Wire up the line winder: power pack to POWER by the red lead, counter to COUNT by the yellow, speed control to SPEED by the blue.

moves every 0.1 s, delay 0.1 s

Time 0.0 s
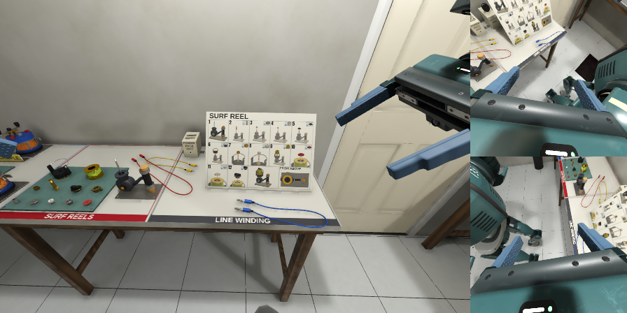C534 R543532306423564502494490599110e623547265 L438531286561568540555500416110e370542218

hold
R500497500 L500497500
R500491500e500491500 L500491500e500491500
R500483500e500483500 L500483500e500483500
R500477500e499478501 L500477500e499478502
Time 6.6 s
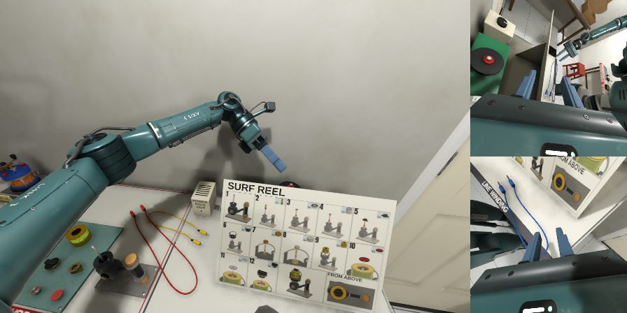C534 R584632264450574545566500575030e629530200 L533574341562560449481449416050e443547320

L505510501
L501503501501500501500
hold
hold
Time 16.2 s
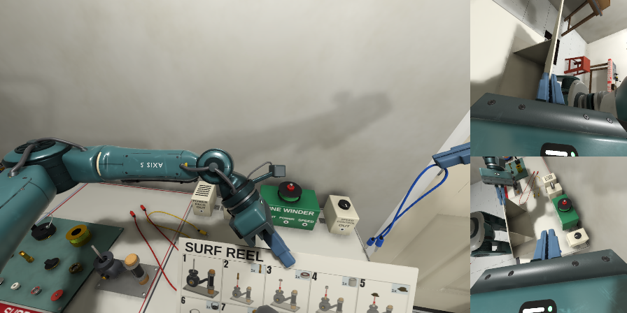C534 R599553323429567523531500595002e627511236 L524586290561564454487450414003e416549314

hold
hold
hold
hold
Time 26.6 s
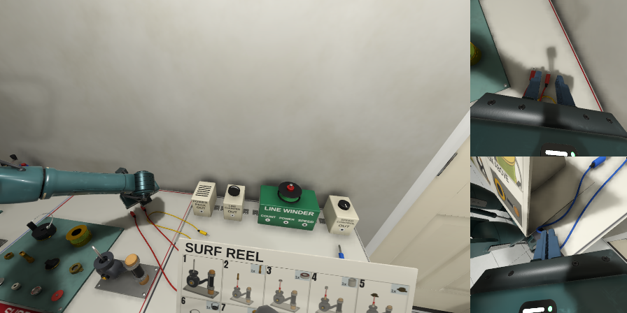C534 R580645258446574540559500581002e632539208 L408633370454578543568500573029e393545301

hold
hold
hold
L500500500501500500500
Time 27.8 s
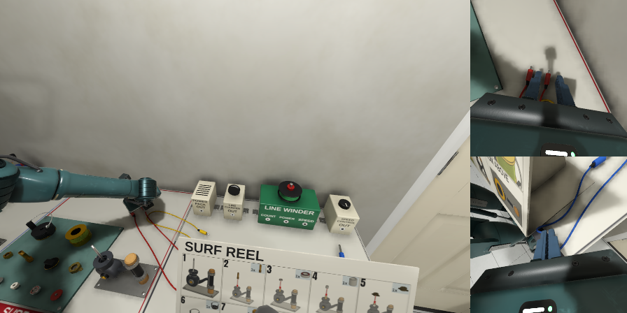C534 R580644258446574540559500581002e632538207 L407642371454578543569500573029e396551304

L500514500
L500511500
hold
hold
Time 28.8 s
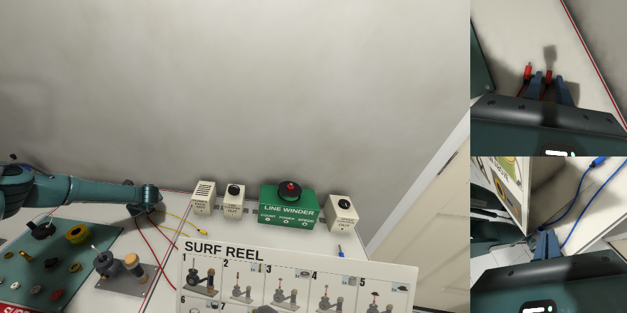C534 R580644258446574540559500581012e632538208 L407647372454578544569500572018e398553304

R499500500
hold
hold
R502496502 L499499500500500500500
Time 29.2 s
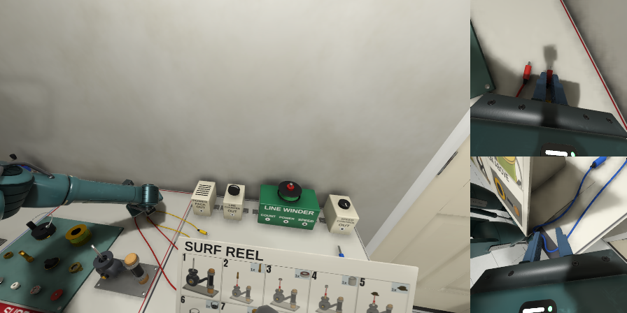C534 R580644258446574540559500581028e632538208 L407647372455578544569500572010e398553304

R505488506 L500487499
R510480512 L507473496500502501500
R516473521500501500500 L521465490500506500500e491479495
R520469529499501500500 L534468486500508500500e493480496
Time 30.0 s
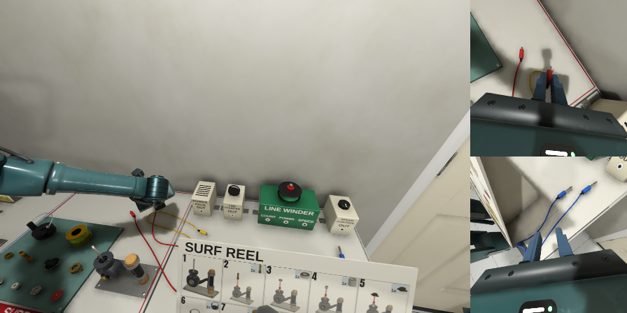C534 R592623280448576539561500579028e631523212 L431627362464579550581500558010e396542304

R511471547500502499500 L554488487497510498500e520495514
R509475546501502499500 L555491487497510498500e525496516
R508478544501502500500 L555493488497510498500e527497516
R507484538500503500500 L555494489497511498500e528499515
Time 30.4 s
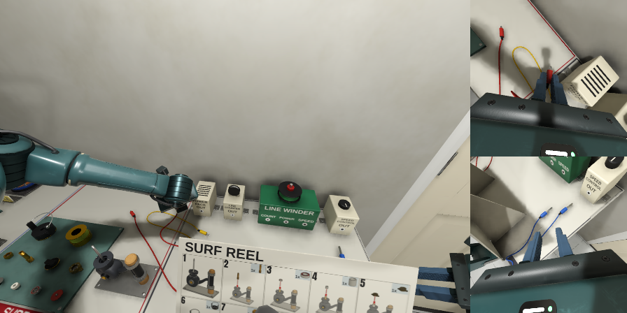C534 R596612300450577540563500578028e632523219 L455623356474582551589500545010e406540310

R506493527 L555495490497511499500e531499515
R503500516 L555497490497510499500e536501515
R502501508 L557499490497510499500e537501513
L555502491498511499500e539505511
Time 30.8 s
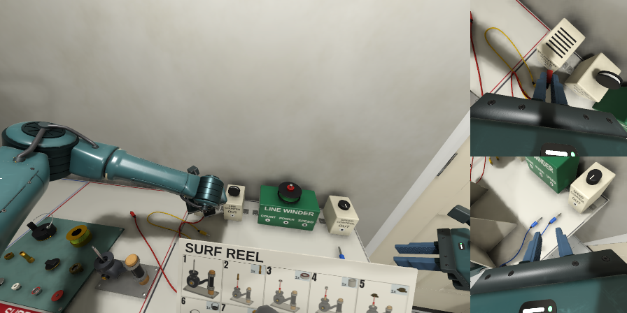C534 R598612308451577541564500576028e633528222 L480622351483585551595501530010e422541317

L555502492498511499500e538507508
L555504492499511499500e540507506
L555507491500511499500e543507504
L554509491500510500500
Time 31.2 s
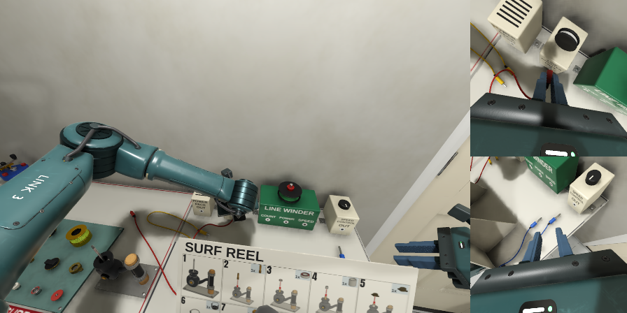C534 R598611308451577541565500576028e633528222 L504623348493586551599500514010e440544320

L553511492501510500500
L552514492503510500500
L552518491504510500500
L548520492505509499500
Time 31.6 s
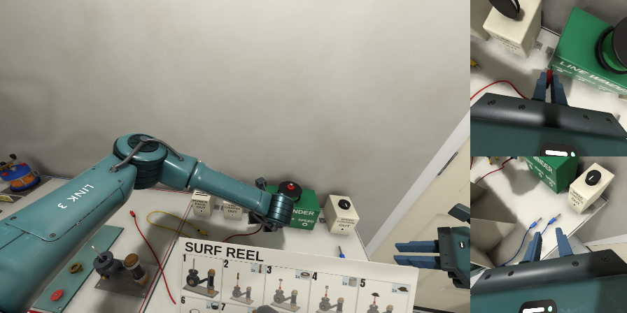C534 R598611308451577541565500576028e633528222 L527630344500584555600501499010e460551318

L543523492506509499500
L534522493506508499500
L524519495506507499500
L513513498504505499500
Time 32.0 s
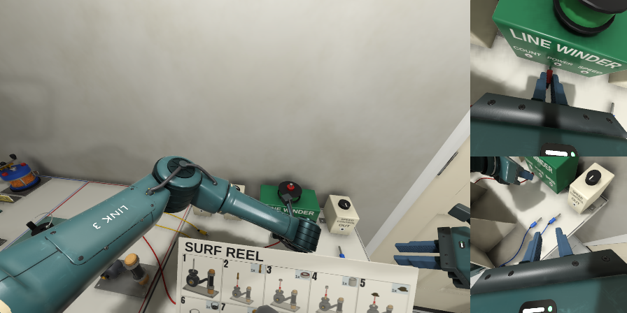C534 R598611308451577541565500576028e633528222 L543639341508579561599500487010e473559312

L505506499
Le504497499
hold
hold
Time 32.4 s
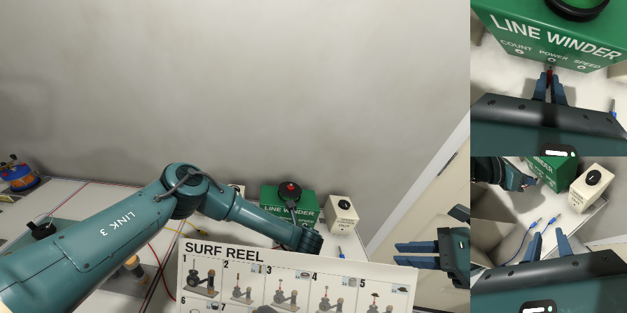C534 R598611308451577541565500576028e633528222 L544641340510578562599500485010e474560311

hold
hold
hold
L500500505
L500501509
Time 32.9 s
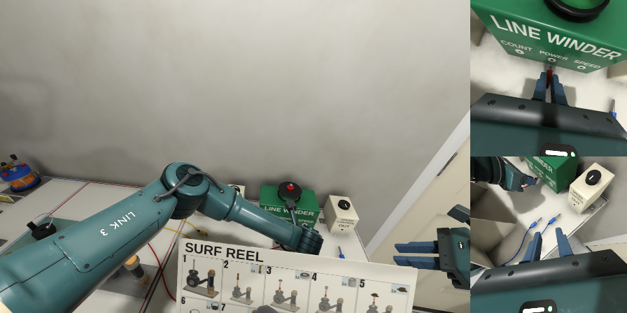C534 R598611308451577541565500576028e633528222 L544641341509578562599500485010e474560311

L500501510
L501500509
L501500508
L501500509
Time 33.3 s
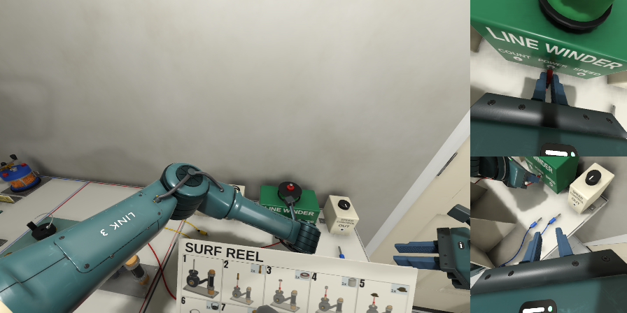C534 R598611308451577542565500576028e633528223 L545641345510578561599500485010e474560312

L501500512
L501500514
L501500516502500500500
L501500519
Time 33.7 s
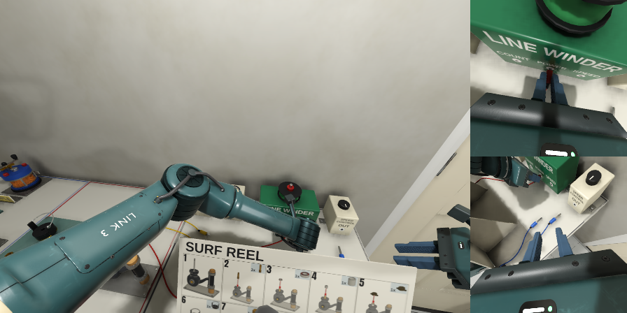C534 R598611308451577542565500576028e633528223 L545641346509580560599500485011e475561312

hold
hold
hold
L501499517
L501499519
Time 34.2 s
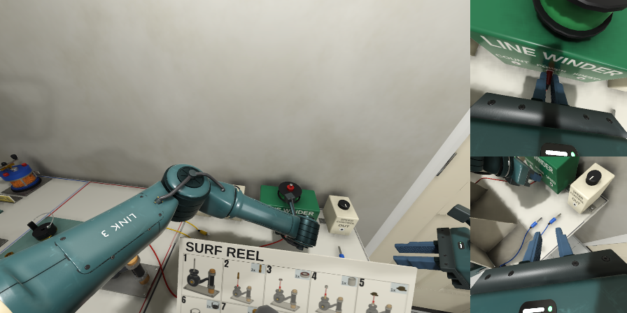C534 R598611308451577542565500576028e633528223 L545641347509580560599500485010e475561312

hold
hold
hold
L500499511
L499499505
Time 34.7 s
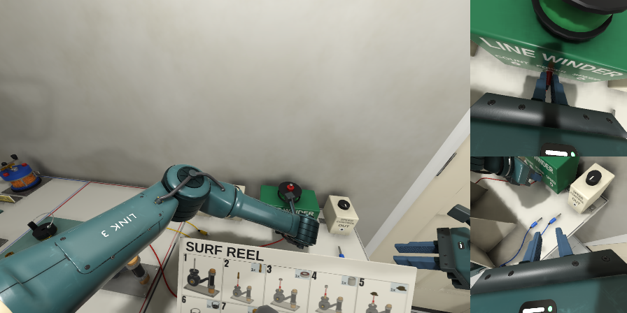C534 R598611308451577542565500576028e633528223 L545641347509580559599500485011e475561312

L499499502
L499499500
L499499500
hold
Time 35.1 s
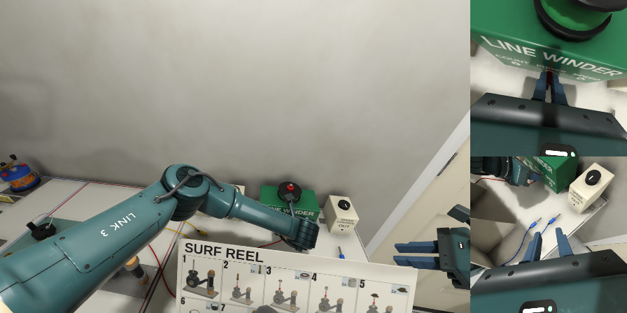C534 R598611308451577541565500576028e633528222 L545641346510578561599499485011e474561311

hold
L499499499501499500519
hold
hold
hold
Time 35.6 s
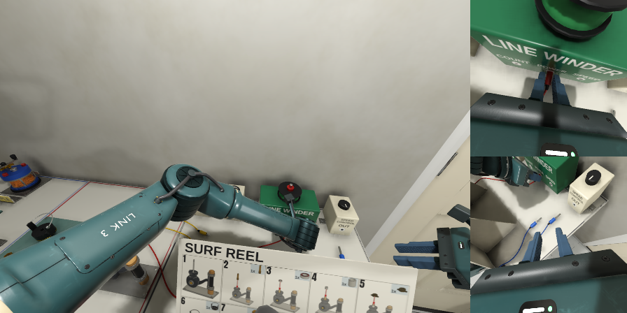C534 R598611308451577541565500576028e633528222 L545641346510578562599499486025e474561311

hold
hold
L499495500
L497487499499499501500
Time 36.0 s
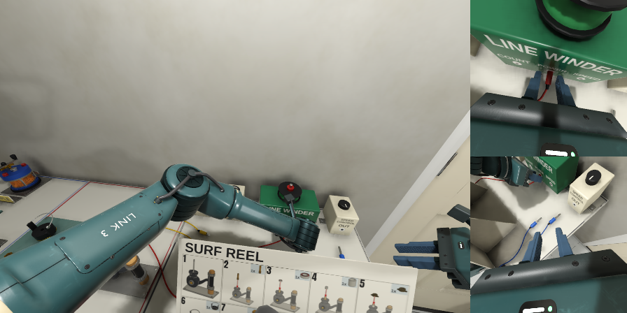C534 R598611308451577541565500576028e633528222 L545640346509578562599500486029e474560311

L486480497498495501500
L469477495498490500500
L456481495499487499500
L449487498499487500500e467485512
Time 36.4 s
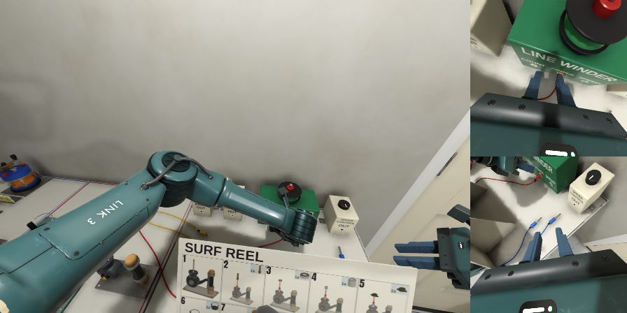C534 R598611308451577541565500576028e633528222 L532631345501579561600500498029e465554316

L446492500499487500500e465486510
L445496502499487500500
L444498504499488500500
L445499505500489500500
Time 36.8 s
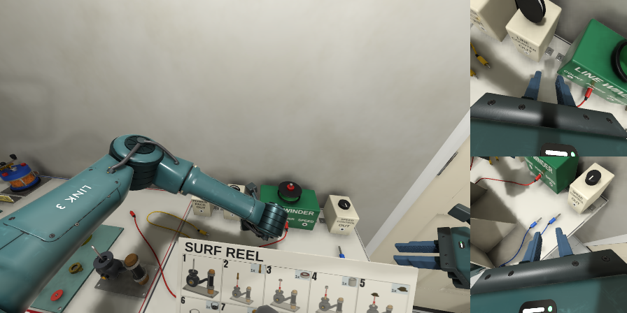C534 R598611308451577541565500576028e633528222 L509628345490580559599499517029e448549319

L444500506500489501500e460494500
L445500507500489501500e461493498
L446500508500490500500e461491496
L446500508500491500500
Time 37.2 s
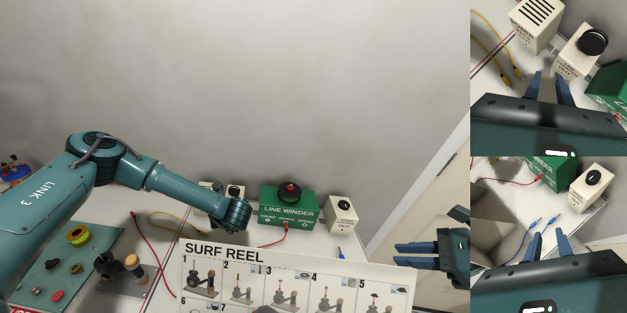C534 R598611308451577541565500576028e633528222 L484629348481580557595500532029e430546319

L445500508500490501500
L445501508500490501500
L446501509500491500500e464494487
L446500509501491500500e465493485
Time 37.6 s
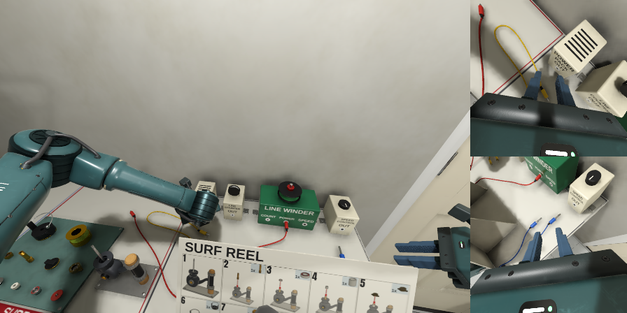C534 R598611308451577541565500576028e633528222 L460629352473580553589500546029e413544314

L447500509501492501500e466496483
L445501509500492501500e468496481
L446501509500491501500e470498481
L447501508501491501500e469505477
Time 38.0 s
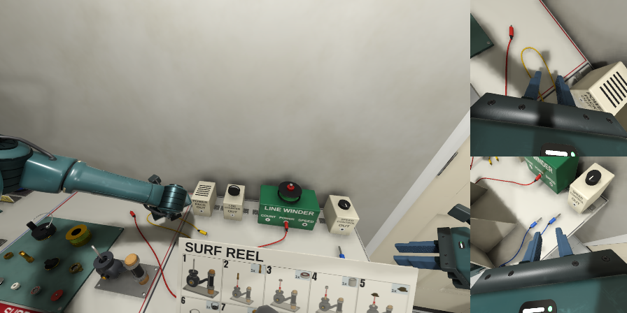C534 R598611308451577541565500576028e633528222 L437629356465579550582500557029e398542306

L446502507501491501500e470506476
L446502507501491501500e475502478
L449503507501492501500e482502482
L452504506501492501500e486500486
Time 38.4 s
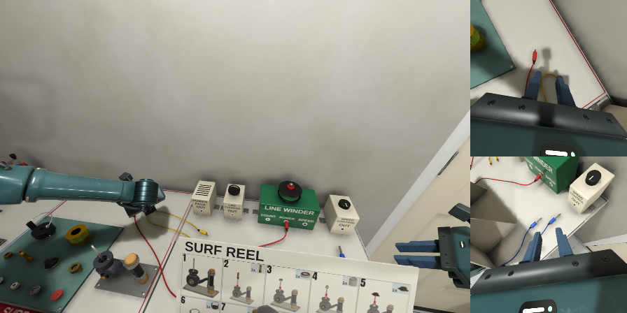C534 R598611308451577541565500576028e633528222 L414630359458578546574500567029e387544296

L460507504500492501500
L473509502500493500500
L486507501501495500500
L495503500
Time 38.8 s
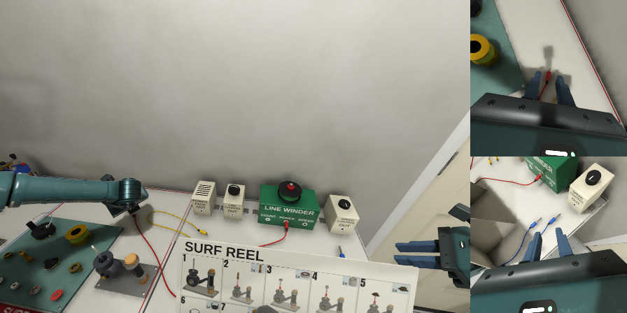C534 R598611308451577541565500576028e633528222 L401633361453578542567500574029e385545294

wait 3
L500500500
hold
hold
L500507503500501500500
L499514506
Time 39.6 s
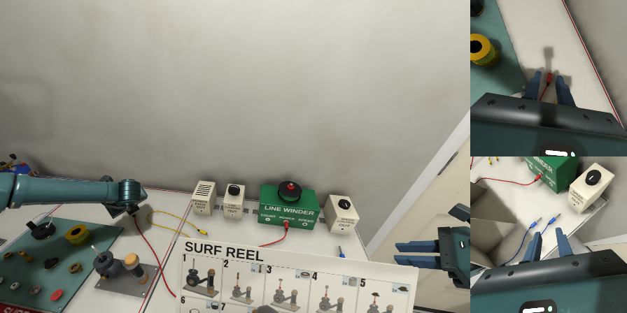C534 R598611308451577541565500576028e633528222 L401633361453578542567500574029e386546294

L499519507500502500500
L499521507500502500500
L500520505
L500516502500501500500
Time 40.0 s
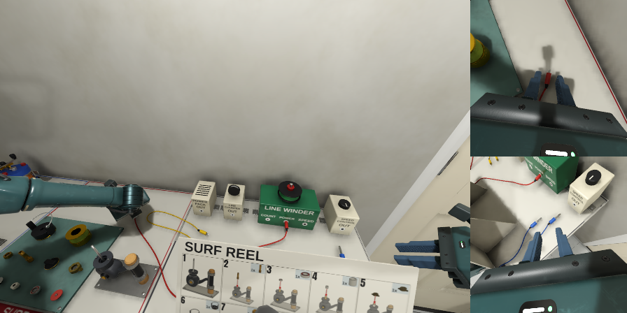C534 R598611308451577541565500576028e633528222 L400642364454578543568500573029e389550297

L500514500
L500512500
L500507500
hold
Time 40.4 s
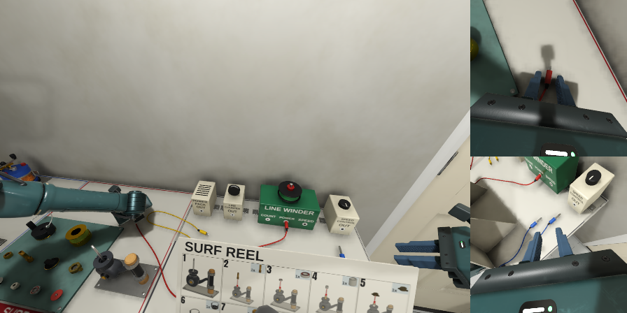C534 R598611308451577542565500576028e633528223 L400647364454577544569500572029e390553298

hold
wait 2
L500504500499500499470
hold
hold
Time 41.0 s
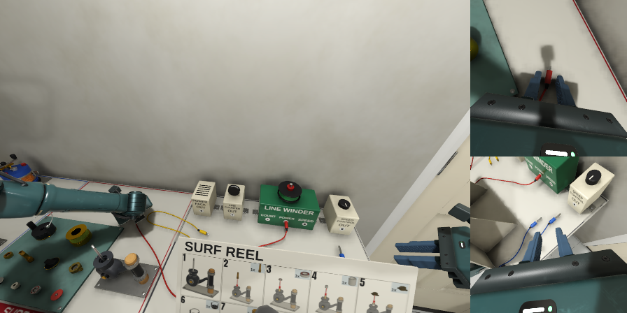C534 R598611308451577542565500576028e633528223 L400647364454578543569500572024e390553298

L500504500500500500500
hold
hold
L500498500
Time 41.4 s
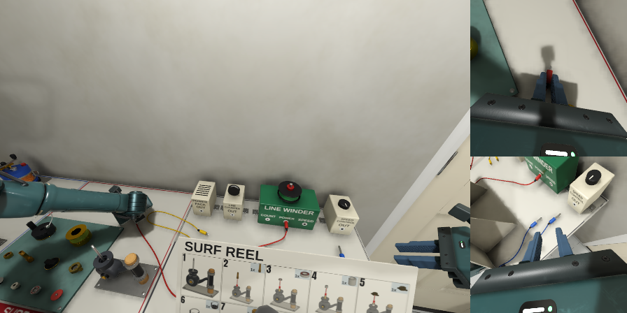C534 R598611308451577542565500576028e633528223 L400647364454577544569500573010e390553299

L500488500500502500500
L507476498500505500500
L520469495499510499500
L532471493498514499500
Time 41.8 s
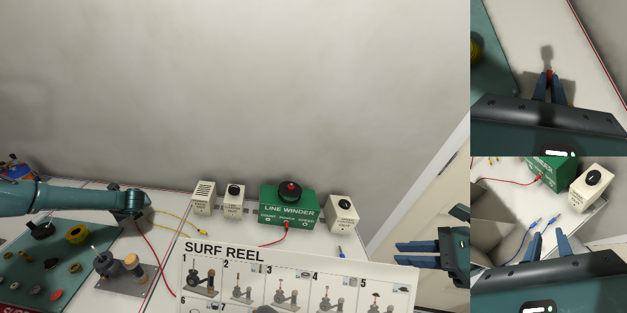C534 R598611308451577541565500576028e633528222 L403640363457578546573500568010e387548295

L540479491498516500500
L544485491499517500500
L545490491500517499500
L545494492500517500500
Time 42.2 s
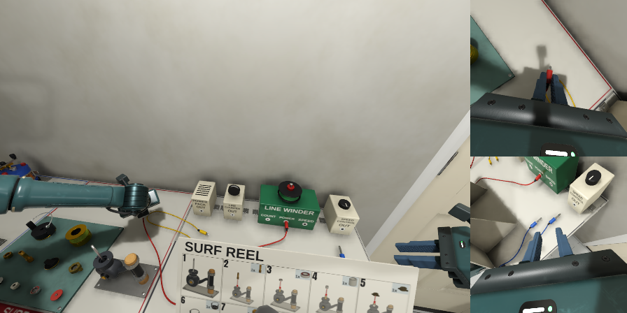C534 R598611308451577541565500576028e633528222 L421631359470579554588500548010e386546294

L545497491500517500500
L544499492501517500500e511500511
L544502492501517500500e513499513
L544505492501517500500
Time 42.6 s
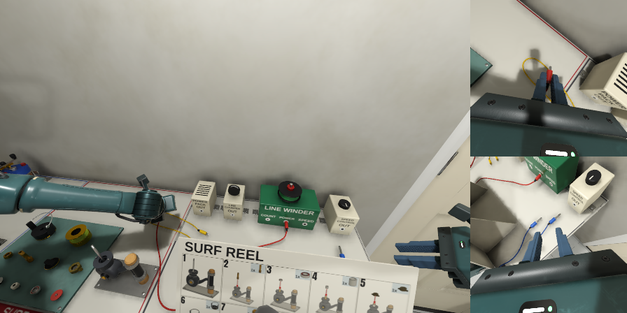C534 R598611308451577541565500576028e633528222 L440630355485578560597500524010e391546299

L543509491500517500500
L541513492500517500500
L538517493501516500500e518510513
L530519496501514500500e517510511
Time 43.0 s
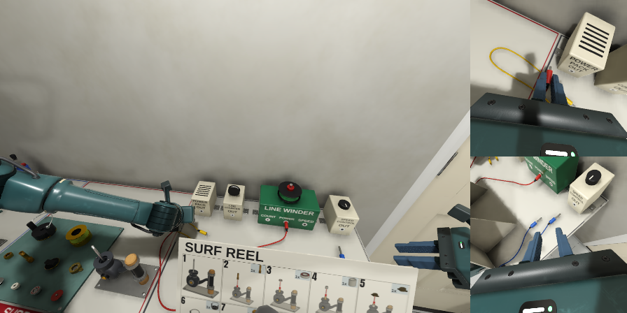C534 R598611308451577541565500576028e633528222 L459634351501578563600500498010e398551305

L518518498500510500500e512508507
L509512500499506500500e506506503
L503505500e502502501
L500501500
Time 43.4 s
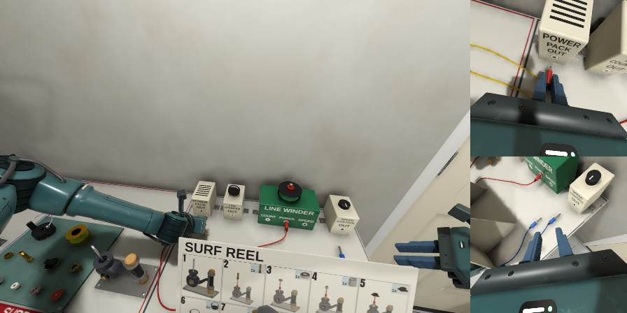C534 R598611308451577541565500576028e633528222 L466641350509578562599500485010e401553307

hold
hold
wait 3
L502499506
L503498512
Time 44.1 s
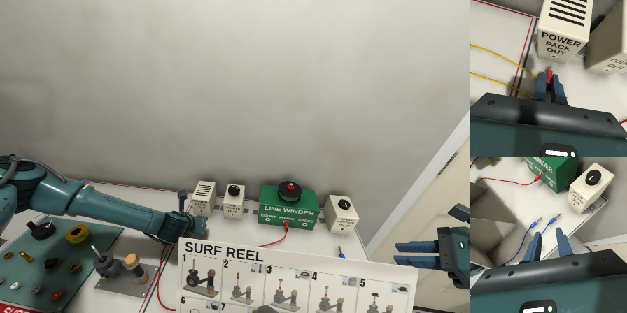C534 R598611308451577541565500576028e633528222 L466641351509578562599500485010e402553307

L503498513
L502499511
L502500509
L502500509
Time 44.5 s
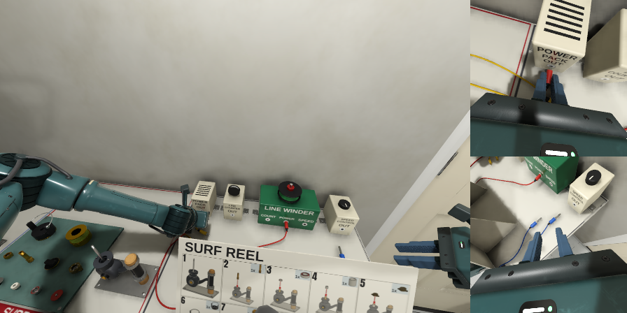C534 R598611308451577541565500576028e633528222 L467640356509578562599500485010e404552308

R500500500 L501500511
L501500514
L501500516
L502499518
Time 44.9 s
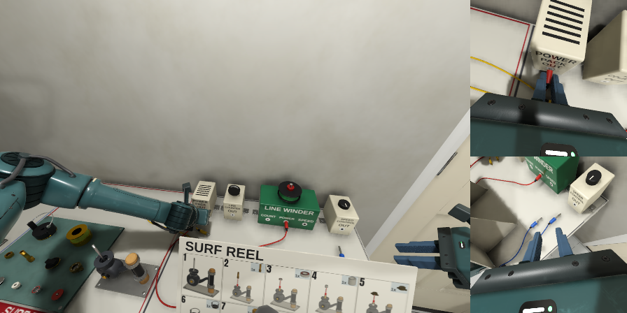C534 R598611308451577542565500576028e633528223 L468641358509579560599500485011e405552310

L502498517
hold
hold
L502498517e505498503
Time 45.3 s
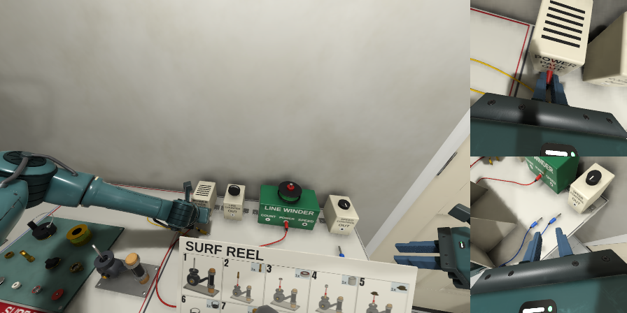C534 R598611308451577542565500576028e633528223 L468641359509580560599500485010e405552310

L502498519
hold
hold
hold
L501497511
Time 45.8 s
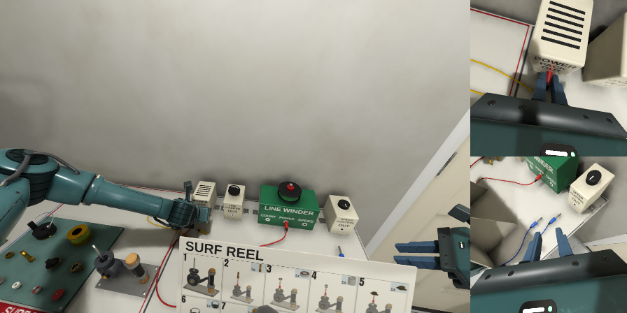C534 R598611308451577542565500576028e633528223 L468641359509580559599500485010e406551311

L500497505
L500498502
L500498500
L500498500
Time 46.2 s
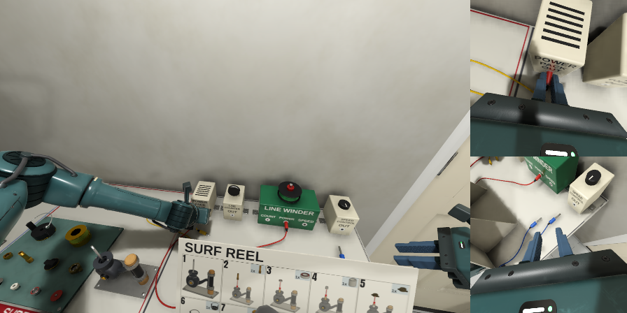C534 R598611308451577541565500576028e633528222 L468641358509579561599500485010e405552309

hold
hold
L500498499501500500519
hold
hold
